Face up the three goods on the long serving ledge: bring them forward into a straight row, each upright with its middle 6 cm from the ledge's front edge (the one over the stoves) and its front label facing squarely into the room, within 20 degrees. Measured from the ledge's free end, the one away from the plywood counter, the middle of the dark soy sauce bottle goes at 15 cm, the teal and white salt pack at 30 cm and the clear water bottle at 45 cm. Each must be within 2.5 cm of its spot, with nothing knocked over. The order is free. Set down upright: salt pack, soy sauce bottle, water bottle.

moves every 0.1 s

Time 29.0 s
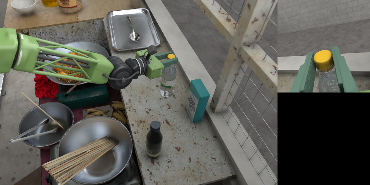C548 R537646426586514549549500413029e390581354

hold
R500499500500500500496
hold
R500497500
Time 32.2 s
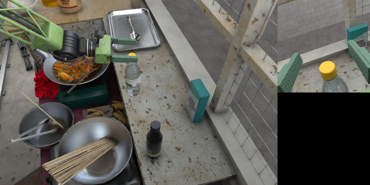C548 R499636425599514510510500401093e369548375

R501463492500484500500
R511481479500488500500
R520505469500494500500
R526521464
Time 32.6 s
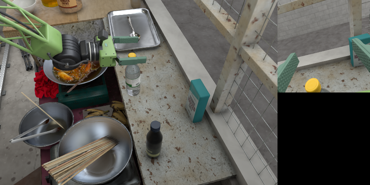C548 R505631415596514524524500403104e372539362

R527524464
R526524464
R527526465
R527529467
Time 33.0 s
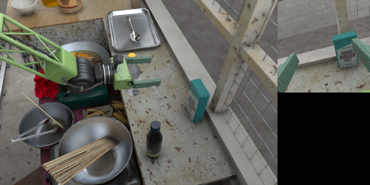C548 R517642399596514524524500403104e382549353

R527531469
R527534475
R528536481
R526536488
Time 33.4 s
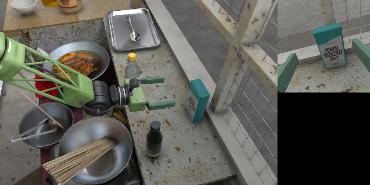C548 R529657389596514524524500403104e390565345

R522534494
R515526499
R509517501
R504507501
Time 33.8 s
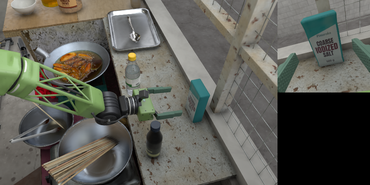C548 R535667389596514524524500403104e394580344

R501503501
hold
hold
R505500501500499500500
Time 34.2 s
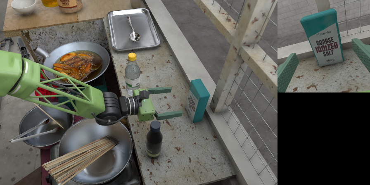C548 R535667389596514524524500403104e394581344

R511500502
R519500503
R526500506
R531500507500499500500
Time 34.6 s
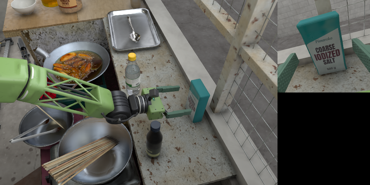C548 R544667391596514525525500403104e395589343

R532500508
R529499507
R524500507500500500500
R518500505
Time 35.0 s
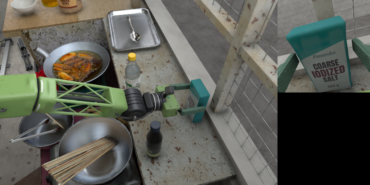C548 R556667394596514525525500403104e396609342

R511500504500500500494
R506499502
R503499501
hold
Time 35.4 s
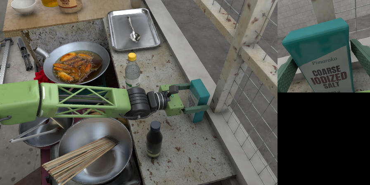C548 R559667394596514525525500403098e396618342

hold
R500499501500500500477
R500500501
hold
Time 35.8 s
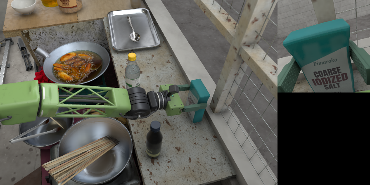C548 R559667394596514525525500403080e396618342

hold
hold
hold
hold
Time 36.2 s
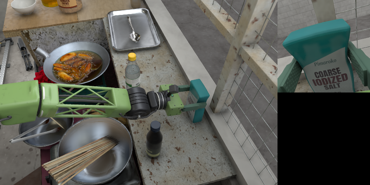C548 R559667394596514525525500403077e396618342

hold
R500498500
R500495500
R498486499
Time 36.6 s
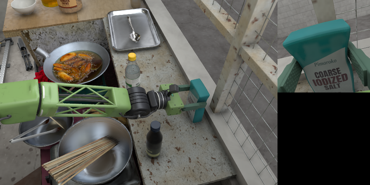C548 R559666394596515525525500403077e396617342

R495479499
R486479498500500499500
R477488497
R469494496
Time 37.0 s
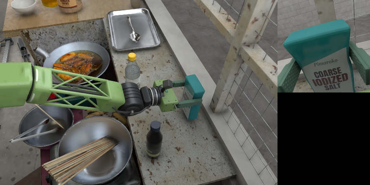C548 R553660394596514525526500403082e396598343

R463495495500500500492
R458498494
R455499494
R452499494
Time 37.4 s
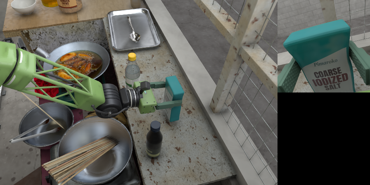C548 R533659391596514525526500403082e393575344

R450499493
R449500493500501500500
R452501494500501500504
R463508496
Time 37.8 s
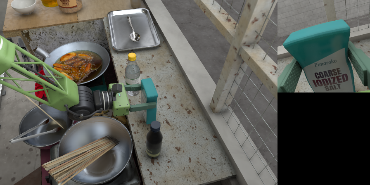C548 R511660389596514525525500403077e388559347

R476515496
R489517498
R497514500
R500508500
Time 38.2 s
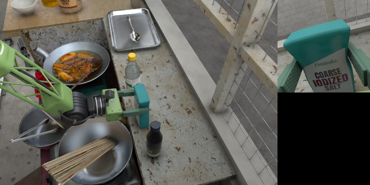C548 R507666388596514525525500403077e387560348

R500504500
R500502500
R500502500
hold
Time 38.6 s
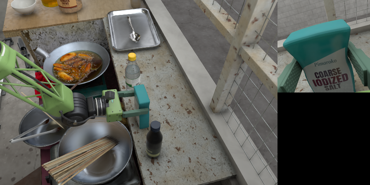C548 R507667388596514525525500403077e388561348

hold
R500499500
hold
hold
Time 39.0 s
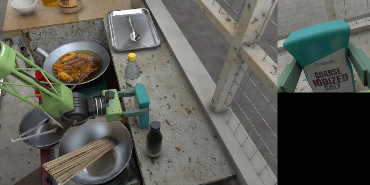C548 R507667388596514525525500403077e388561348

hold
R500501500500500500527
hold
hold
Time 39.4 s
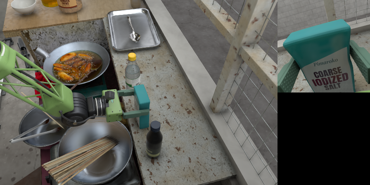C548 R507667388596514525525500403092e388561348

hold
hold
hold
hold
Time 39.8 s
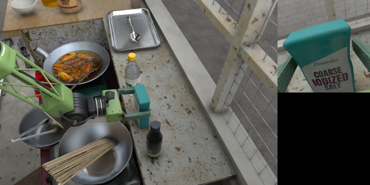C548 R507667388596514525525500403104e388561348

R497498499
R493496498
R485489496
R478483495
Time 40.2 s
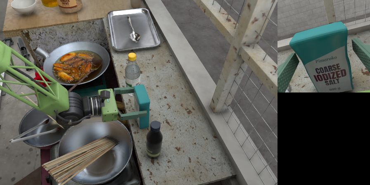C548 R502664387596514525525500403104e387558348

R471476493
R467474491
R467471491
R469468492
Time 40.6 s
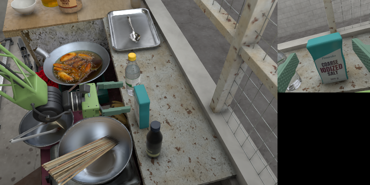C548 R488652383596514525525500403104e381542347

R477467494
R486467497
R494474499
R498483500
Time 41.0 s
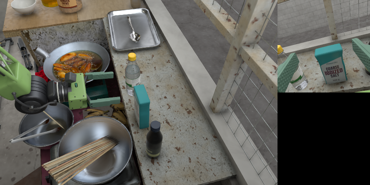C548 R483640382596514525525500403104e375528346

R501492500
hold
hold
hold
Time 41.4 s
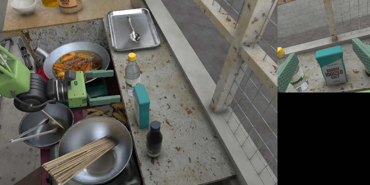C548 R483639382596514525525500403104e374527346

hold
hold
hold
hold
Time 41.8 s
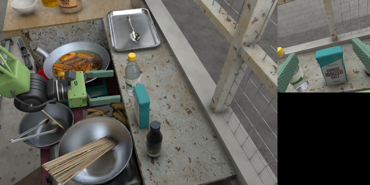C548 R483639382596514525525500403104e374527346

hold
hold
hold
hold
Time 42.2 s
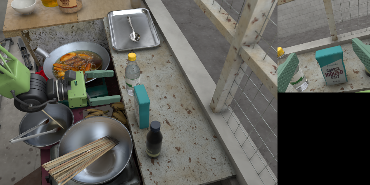C548 R483639382596514525525500403104e374527346

hold
hold
hold
hold
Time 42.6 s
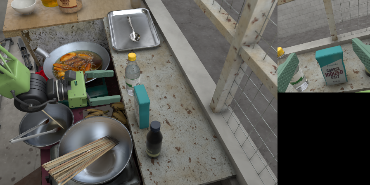C548 R483639382596514525525500403104e374527346

done
